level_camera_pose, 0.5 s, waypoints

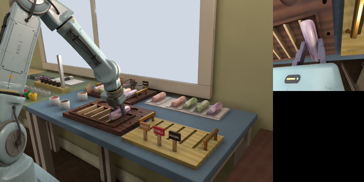R -74 346 863, 22 94 27, 78 0 -62, 32. Base. Camera 415, -1 29 96, 100 5 0
R481586466522594527578500438032 B500500500

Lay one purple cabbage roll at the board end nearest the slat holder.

R482588466522594528578500438032
